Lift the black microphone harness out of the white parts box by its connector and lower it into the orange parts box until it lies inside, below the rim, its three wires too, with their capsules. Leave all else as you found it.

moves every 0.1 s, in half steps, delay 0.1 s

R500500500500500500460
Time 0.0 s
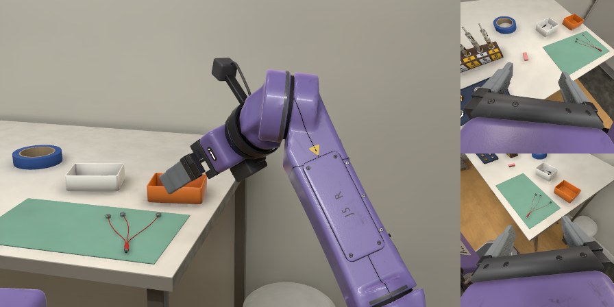C518 R487568439449557565570484569094e541603359 L351573482565552555563505422094e276595397

R494502509501500496460
R484506525502498491460
R471510550503496485488
R458514573504494479500
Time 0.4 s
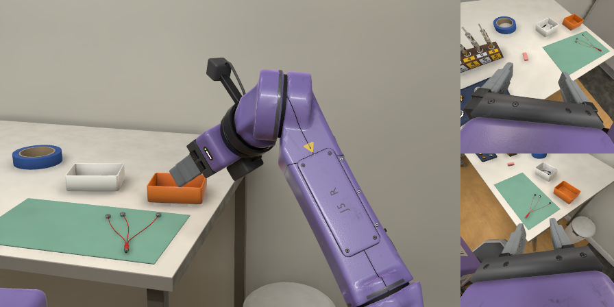C518 R485569443451558565569480570046e541600361 L351573482565552556563505422094e276595397

R447518589507492472500
R441518598508492468500
R437520603508492466500
R438520605510492466500
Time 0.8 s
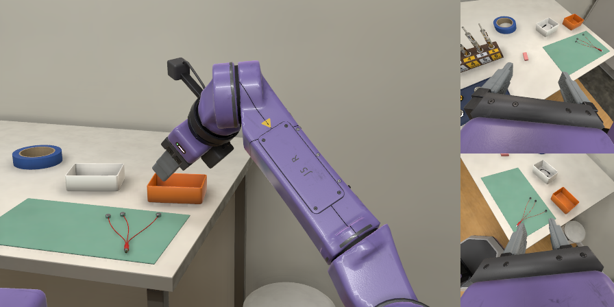C518 R476572458458564565561468572046e541591369 L351573482565552556563505422094e276595397

R438522605510492464500
R438522605510492464500
R438522605510492464500
R438520605510492466500
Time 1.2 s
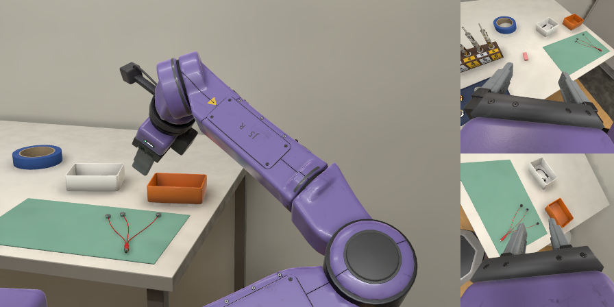C518 R464576479470569566547450573046e533575389 L351573482565552556563505422094e276595397

R440522605510492466500
R440522606510492466500
R440522606512492463500
R440522606512492463500e413470583
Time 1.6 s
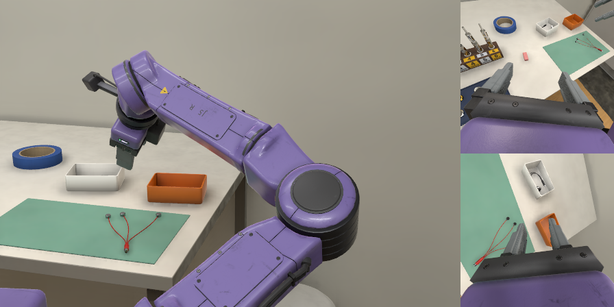C518 R453581498482571568531439573046e521566404 L351573482565552556563505422094e276595397

R440522606510492466500
R440522606510492466500
R443520602510492468500
R446518593509492470500
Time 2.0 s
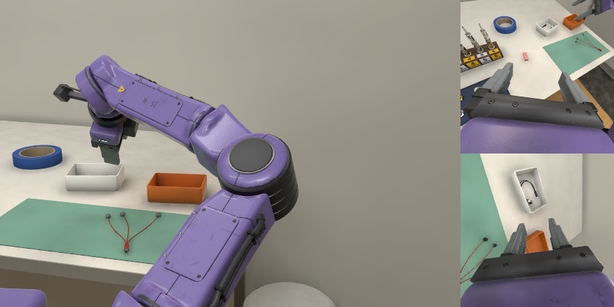C518 R443585517494571570513430571046e503562418 L351573482565552556563505422094e276595397

R457514575508494476500
R468512557507496482500
R482506534506496489500
R493500518
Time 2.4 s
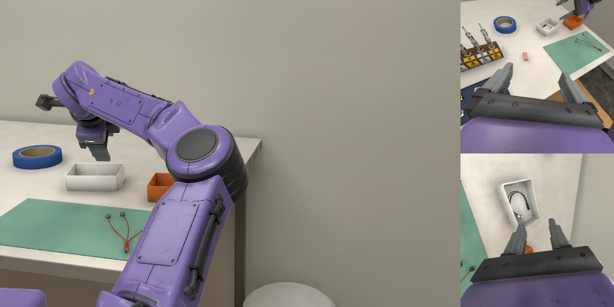C518 R436587528500569573501427569046e491563425 L351573482565552555563505422094e276595397

hold
hold
R500500500
hold
R494502509
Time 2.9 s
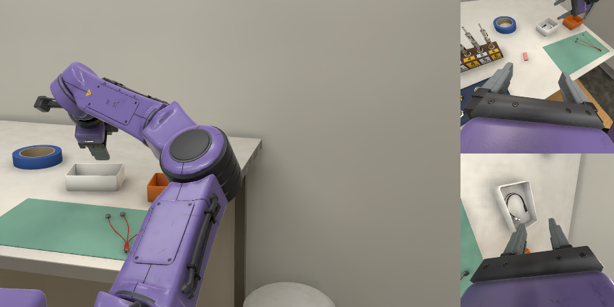C518 R436587529500568573500427568046e490563425 L351573482565552555563505422094e276595397

R484506525
R468512549
R453518567
R449526574
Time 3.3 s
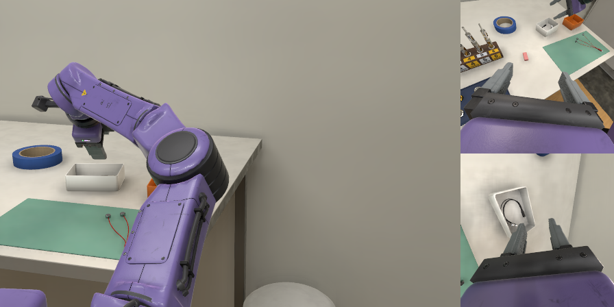C518 R433589534500568573500427568046e486564428 L351573482565552556563505422094e276595397

R452534570500500500500
R467544551
R481552528
R494552509
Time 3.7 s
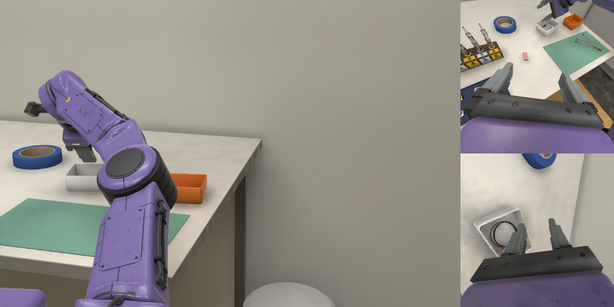C518 R425596546501569573500427569046e467574435 L351573482565552555563505422094e276595397

R498546500
R500532498
R500518498
R501506492
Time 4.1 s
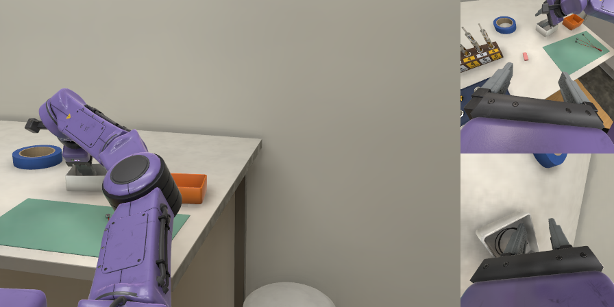C518 R425603546500568573500427568046e469575435 L351573482565552555563505422094e276595397

R501502484
R502498475
R501498473
R500500478
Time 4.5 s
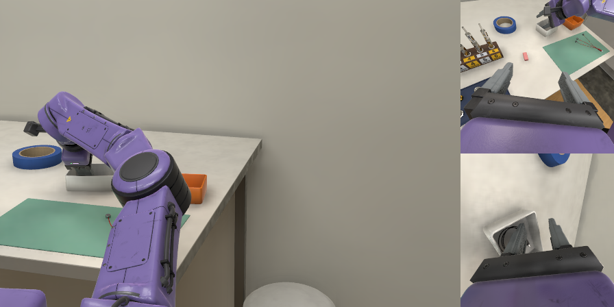C518 R425603543500568573500427568046e472574435 L351573482565552555563505422094e276595397

R499500486
R501488492498502502500
R502468498495502507500
R502452498491504516500
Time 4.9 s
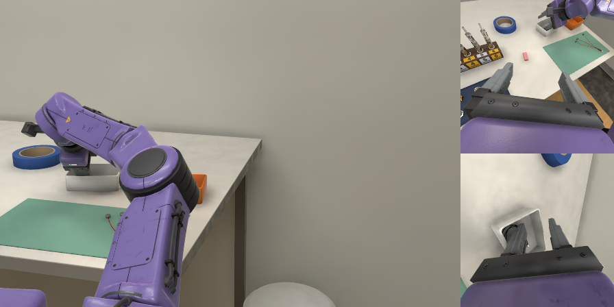C518 R425601541500569573502427569046e475572434 L351573482565552555563505422094e276595397

R502446498487506527500
R503460495482510534500
R507478495481510538500
R509496492479510538500
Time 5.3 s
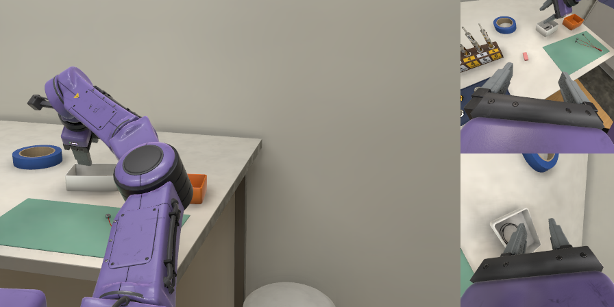C518 R425594540492574567516435574046e473571433 L351573482565552555563505422094e276595397

R511502492479510538500
R510504490479510538500
R512504490479510540500
R513506492479510540500
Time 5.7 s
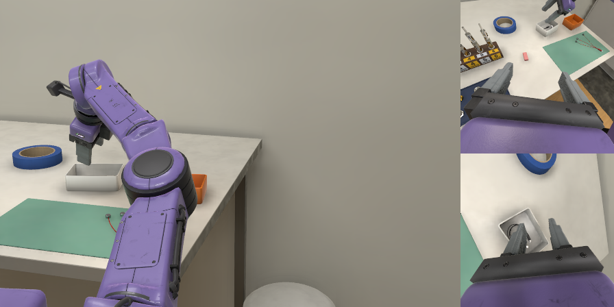C518 R427594538475578557537453580046e477574434 L351573482565552555563505422094e276595397

R513504492479510540500
R511506492480510536500
R511504492481508532500
R509504494488506523500
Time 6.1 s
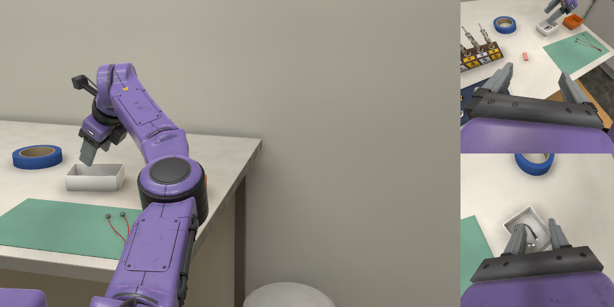C518 R429595537460577549550474582046e481577435 L351573482565552555563505422094e276595397

R504500497492504514500
hold
hold
hold
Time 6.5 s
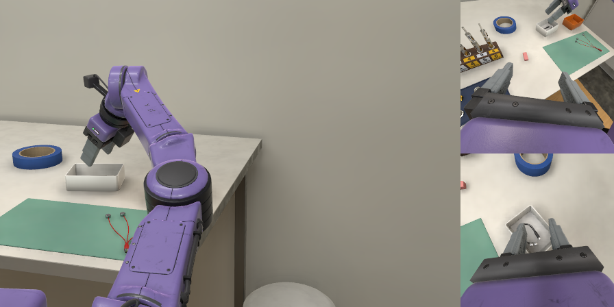C518 R430595536456577547553479582046e482578435 L351573482565552555563505422094e276595397

R502502500500500502473
R502506500494502511500
R504510501487504521500
R505512503483506528500
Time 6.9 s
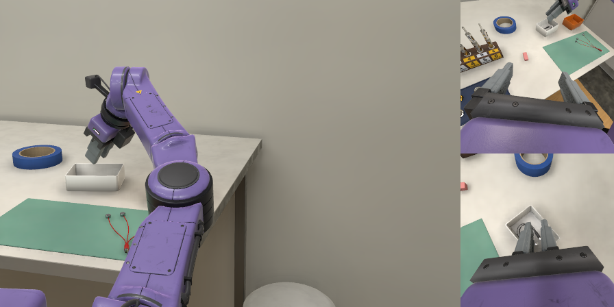C518 R430596536453575546555485582019e482579435 L351573482565552555563505422094e276595397

R505514503483506528500
R502520502487504521500
R502528500
R500536500
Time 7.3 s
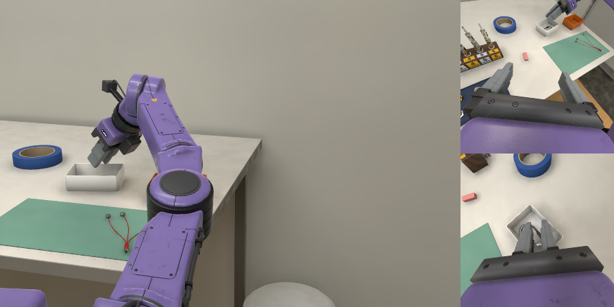C518 R431599537444572541558499581019e483582436 L351573482565552555563505422094e276595397

R500540500
R500536500
R502530500
R500518498
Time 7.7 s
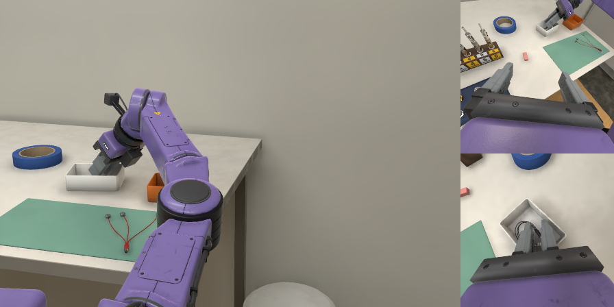C518 R431605537444572541558500581019e485585436 L351573482565552555563505422094e276595397

hold
hold
hold
R502500500500500500481
hold
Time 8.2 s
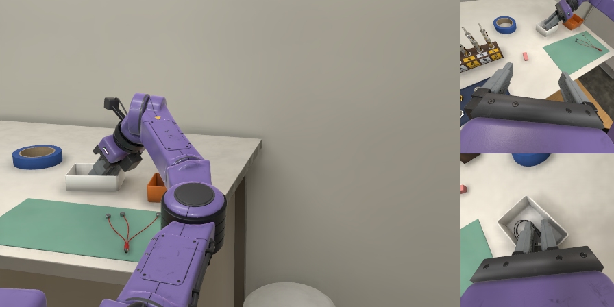C518 R430607537444572541558499581019e487586436 L351573482565552555563505422094e276595397

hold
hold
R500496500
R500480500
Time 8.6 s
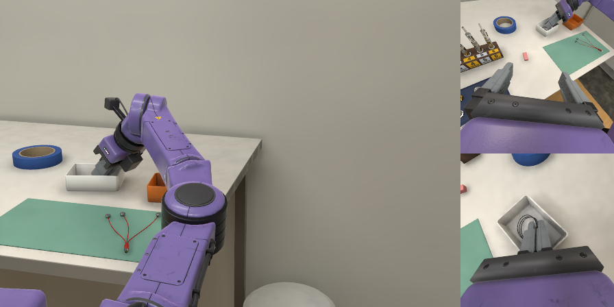C518 R431607537444572541558499581007e487586436 L351573482565552555563505422094e276595397

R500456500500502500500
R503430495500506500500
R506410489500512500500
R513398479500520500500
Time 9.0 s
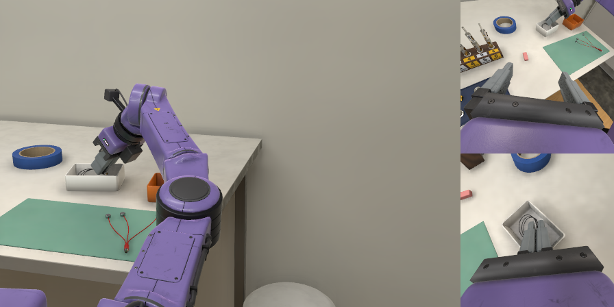C518 R431599536445572542560500580007e484581435 L351573482565552555563505422094e276595397

R522390474500526500500
R531388468500526502500
R543394468503522504500
R565418468503510508500
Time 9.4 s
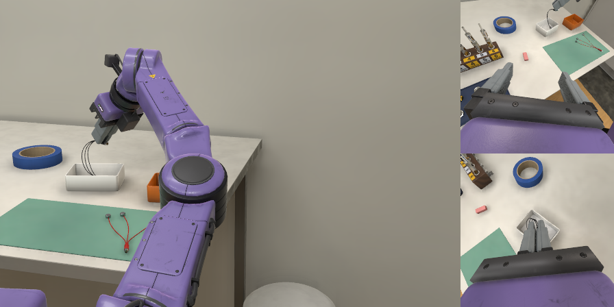C518 R435579532451572550571500570007e489572431 L351573482565552555563505422094e276595397

R592444469508498509500
R613472471508484513500
R623490471511476514500
R625500473511472514500
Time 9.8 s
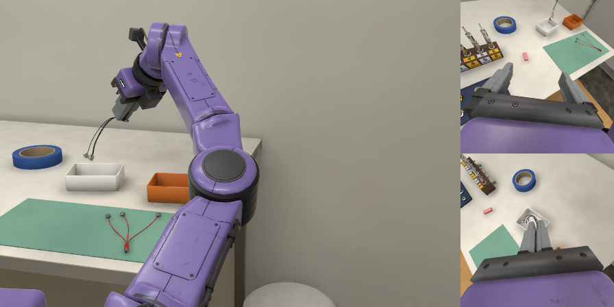C518 R451570526446566552570501571007e503573425 L351573482565552555563505422094e276595397

R624504475511472514500
R618504476510474512500
R608502478510476512500
R584502483508480511500
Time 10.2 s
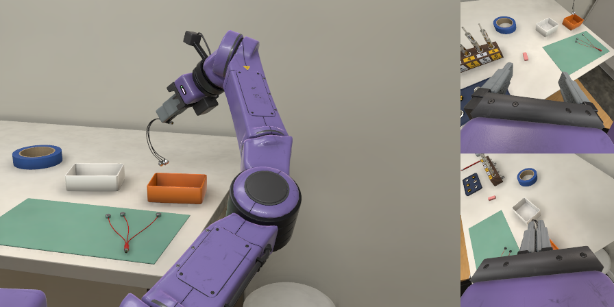C518 R473570521433558547558500582007e512577421 L351573482565552555563505422094e276595397

R559502487505486507500
R531502494503492504500
hold
R502500500
